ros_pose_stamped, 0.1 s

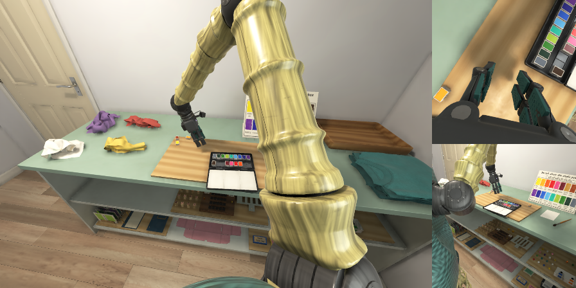R 722 -452 79, -18 -30 -94, -85 53 0, 45. Base. Head -40 36. Camera 117 -57 573, 62 -52 -59, -64 -77 0
pose: {position: {x: 0.7220, y: -0.4518, z: 0.0792}, orientation: {x: 0.477, y: -0.861, z: 0.087, w: 0.153}}
gripper: {position: 0.0449}
base: {forward: 0.0000, left: 0.0000, turn_left: 0.000}
head: {pan: -0.697, tilt: 0.628}

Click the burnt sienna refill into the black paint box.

pose: {position: {x: 0.7786, y: -0.4393, z: 0.0768}, orientation: {x: 0.504, y: -0.847, z: 0.089, w: 0.146}}
